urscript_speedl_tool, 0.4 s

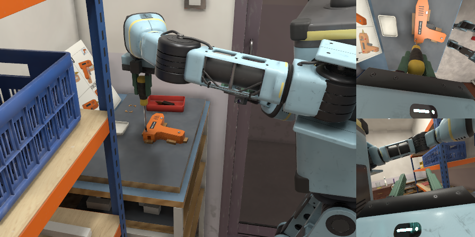R 161 451 977, -47 -42 -78, -86 -1 52, 52. L -117 500 1064, 0 100 -2, 93 -1 -35, 29. Base. Camera 1571, 0 49 87, 100 0 0

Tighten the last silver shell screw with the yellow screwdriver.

speedl(in_tool([0.000, 0.000, 0.000, 0.00, 0.00, 0.00]), a=5) # right
rq_move(134) # right
speedl(in_tool([0.002, -0.004, 0.000, 0.01, 0.00, 0.86]), a=5) # left
rq_move(255) # left
set_base([0.000, 0.000, 0.000])
